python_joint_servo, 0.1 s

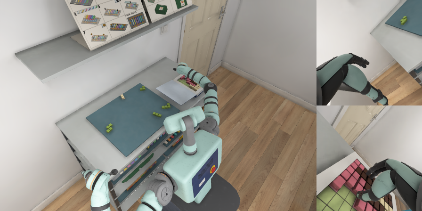R joints 87 83 -72 58 85 -104 120, 578 -662 56, -2 -17 -99, 1 -99 17, 45, tips 13 11 105, 18 68 105, 3 68 106. L joints -28 84 89 128 138 -118 74, 338 418 197, 0 0 -100, -100 -10 0, 81, tips 13 10 103, 18 -89 104, 3 -90 105. Torso joints 134. Base. Camera -111 500 1134, 44 -51 -74, -73 -68 3
right.servo_j([1.520, 1.447, -1.262, 1.014, 1.491, -1.807, 2.089])
right.gripper.move(0.045)
right.move_thumb(0.013, 0.011, 0.105)
right.move_index(0.018, 0.068, 0.105)
right.move_middle(0.003, 0.068, 0.106)
left.servo_j([-0.493, 1.464, 1.559, 2.239, 2.410, -2.054, 1.286])
left.gripper.move(0.081)
left.move_thumb(0.013, 0.010, 0.103)
left.move_index(0.018, -0.089, 0.104)
left.move_middle(0.003, -0.090, 0.105)
torso.move(0.134)
base.move(0.000, 0.000, 0.000)

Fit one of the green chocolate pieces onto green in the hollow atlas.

right.servo_j([1.554, 1.476, -1.240, 1.065, 1.519, -1.864, 2.088])
right.gripper.move(0.046)
right.move_thumb(0.013, 0.010, 0.105)
right.move_index(0.018, 0.069, 0.105)
right.move_middle(0.003, 0.069, 0.106)
left.servo_j([-0.493, 1.463, 1.560, 2.239, 2.411, -2.055, 1.286])
